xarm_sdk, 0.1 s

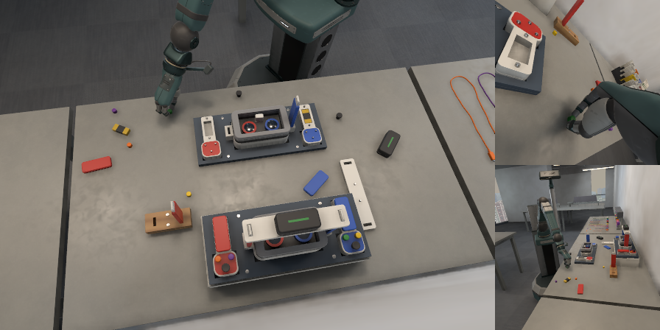R 640 110 17, 8 -13 -99, 93 36 3, 2, tips 15 35 124, 16 60 125, 6 44 73. Base. Camera 806 658 826, -27 -28 -92, -77 64 3
arm.set_servo_cartesian([640.0, 109.5, 17.4, 178.2, 8.6, 110.6])
arm.set_gripper_position(15)
arm.move_thumb(14.8, 34.9, 124.1)
arm.move_index(15.8, 59.6, 125.0)
arm.move_middle(6.2, 43.6, 73.4)
base.move(0.0, 0.0, 0.0)

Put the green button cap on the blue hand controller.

arm.set_servo_cartesian([626.5, 126.5, 36.3, 178.2, 8.6, 112.6])
arm.set_gripper_position(0)
arm.move_thumb(15.6, 43.2, 122.0)
arm.move_index(16.5, 52.1, 122.8)
arm.move_middle(6.2, 43.6, 70.4)
base.move(0.1, 0.0, 0.0)
